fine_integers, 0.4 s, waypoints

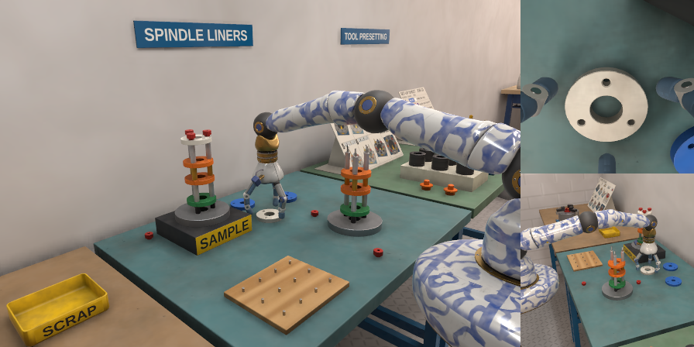R 705 19 849, 0 1 -100, 100 -8 0, 96, tips 0 -56 147, 48 28 147, -48 28 146. Base. Camera -78 755 1289, 71 -64 -29, -68 -73 -4
70545,1901,84860,-23047,-21255,-19,9561,0,-5583,14674,4833,2781,14704,-4846,2772,14642,0,0,0

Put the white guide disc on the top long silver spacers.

70556,1930,83540,-23035,-21268,-26,9615,0,-5605,14675,4864,2797,14704,-4876,2782,14641,1,-6,0
